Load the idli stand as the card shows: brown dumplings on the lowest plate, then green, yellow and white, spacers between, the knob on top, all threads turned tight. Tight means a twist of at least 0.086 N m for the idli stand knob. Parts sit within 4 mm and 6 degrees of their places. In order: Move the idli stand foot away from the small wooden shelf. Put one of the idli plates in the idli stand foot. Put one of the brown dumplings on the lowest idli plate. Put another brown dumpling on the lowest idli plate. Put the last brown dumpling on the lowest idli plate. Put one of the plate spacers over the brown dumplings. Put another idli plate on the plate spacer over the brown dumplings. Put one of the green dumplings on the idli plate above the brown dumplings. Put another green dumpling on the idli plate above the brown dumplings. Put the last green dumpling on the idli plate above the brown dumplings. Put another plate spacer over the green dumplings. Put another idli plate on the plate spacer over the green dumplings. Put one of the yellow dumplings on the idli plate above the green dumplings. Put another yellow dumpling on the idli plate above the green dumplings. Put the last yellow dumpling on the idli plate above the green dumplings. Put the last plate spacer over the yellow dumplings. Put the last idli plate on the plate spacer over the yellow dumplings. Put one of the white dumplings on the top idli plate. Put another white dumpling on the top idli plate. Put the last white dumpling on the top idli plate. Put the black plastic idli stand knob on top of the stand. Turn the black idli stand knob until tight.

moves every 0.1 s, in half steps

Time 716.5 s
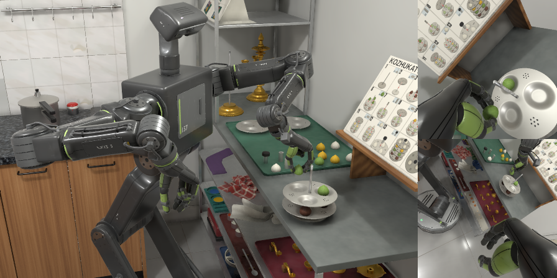C521 R475637503484597484570522568018t515531624i523563626m506563625r490540566l479539560e396597504 L569658598501599512401503483022t515472624i524436625m506434625r490457556l478458551e575585654

L498496488
hold
hold
hold
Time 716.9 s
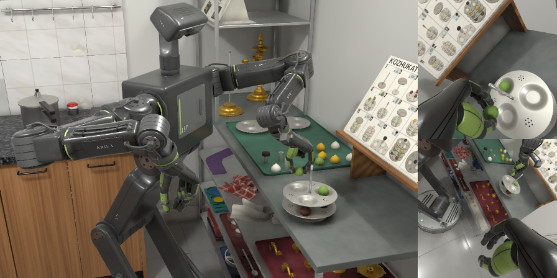C521 R475636503484597484570522568018t515531624i523563626m506563625r490540566l479539560e396597504 L569658596501599511401503485022t515472624i524436625m506434625r490457556l478458551e575585653

hold
hold
L500498506
Lt499491498i499505499m500507497
hold
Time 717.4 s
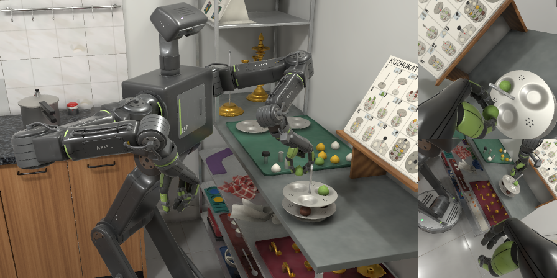C521 R475636503484597484570522568018t515531624i523563626m506563625r490540566l479539560e396597504 L569658596501599511401503485022t515472624i524436625m506435625r490457556l478458551e575585653

hold
L499514498
L500530494499498498500
L499542492
